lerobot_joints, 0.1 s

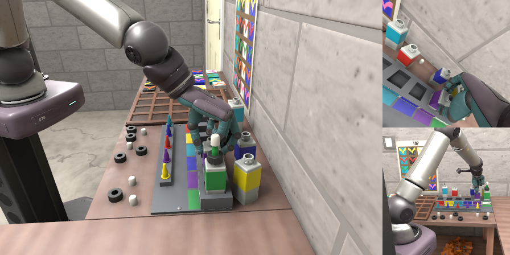R joints 25 39 20 85 6 22 -41, 673 -72 81, 5 -12 -99, 94 35 1, 30, tips 14 22 124, 24 66 126, 7 67 124, -10 43 56, -22 41 51. Torso joints 594. Base. Camera 797 -510 370, -32 82 -47, 94 34 -4
{"j1.pos": 24.7, "j2.pos": 39.4, "j3.pos": 19.6, "j4.pos": 85.2, "j5.pos": 5.9, "j6.pos": 21.6, "j7.pos": -41.1, "grip.pos": 31, "thumb_x.pos": 14.4, "thumb_y.pos": 21.8, "thumb_z.pos": 124.5, "index_x.pos": 23.5, "index_y.pos": 66.5, "index_z.pos": 125.7, "middle_x.pos": 6.7, "middle_y.pos": 67.3, "middle_z.pos": 124.5, "ring_x.pos": -9.9, "ring_y.pos": 42.8, "ring_z.pos": 56.0, "little_x.pos": -21.7, "little_y.pos": 41.4, "little_z.pos": 51.2, "t1.pos": 594.5, "forward.pos": 0.0, "left.pos": 0.0, "turn_left.pos": 0.0}

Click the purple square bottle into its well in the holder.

{"j1.pos": 25.1, "j2.pos": 39.4, "j3.pos": 20.1, "j4.pos": 84.9, "j5.pos": 5.9, "j6.pos": 22.1, "j7.pos": -41.6, "grip.pos": 18, "thumb_x.pos": 14.4, "thumb_y.pos": 20.7, "thumb_z.pos": 124.5, "index_x.pos": 23.6, "index_y.pos": 67.6, "index_z.pos": 125.8, "middle_x.pos": 5.7, "middle_y.pos": 68.4, "middle_z.pos": 124.5, "ring_x.pos": -10.9, "ring_y.pos": 43.0, "ring_z.pos": 56.0, "little_x.pos": -21.0, "little_y.pos": 40.5, "little_z.pos": 52.0, "t1.pos": 594.7, "forward.pos": -0.1, "left.pos": 0.0, "turn_left.pos": 0.0}
